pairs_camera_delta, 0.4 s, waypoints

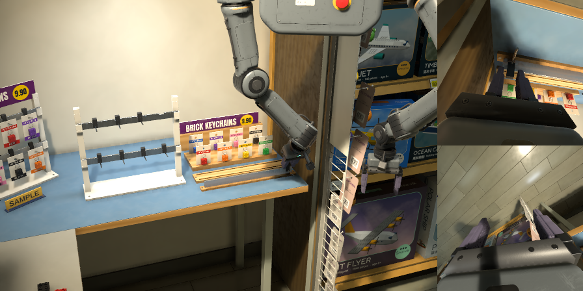R 537 146 1726, 1 90 43, -99 -6 16, 94. L 273 70 2020, -17 50 85, -95 15 -28, 28. Base. Camera 992, -1 -90 -44

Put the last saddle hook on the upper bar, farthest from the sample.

R: position x=+0 y=+0 z=+0 | L: position x=+0 y=+0 z=+0 rotation rx=-0.1 ry=+0.0 rz=+0.0 grip=-28 | base forward=+0 left=+0 turn_left=+0.0
